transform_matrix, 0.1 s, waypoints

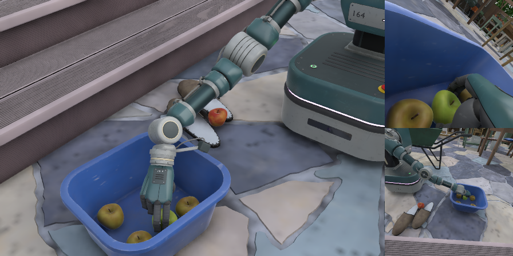R 739 -192 45, 12 6 -99, 84 52 14, 54, tips 15 12 124, 24 81 125, 6 80 125, -10 42 56, -22 42 51. Camera 1265 310 872, -63 -49 -60, -62 79 0
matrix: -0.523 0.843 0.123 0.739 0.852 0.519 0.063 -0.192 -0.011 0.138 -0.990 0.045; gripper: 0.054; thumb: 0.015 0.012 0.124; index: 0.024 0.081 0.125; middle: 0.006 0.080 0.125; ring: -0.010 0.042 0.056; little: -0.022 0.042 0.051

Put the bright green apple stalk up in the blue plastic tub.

matrix: -0.523 0.844 0.120 0.739 0.853 0.519 0.066 -0.192 -0.007 0.137 -0.991 0.040; gripper: 0.040; thumb: 0.015 0.030 0.122; index: 0.023 0.071 0.124; middle: 0.006 0.070 0.123; ring: -0.009 0.041 0.057
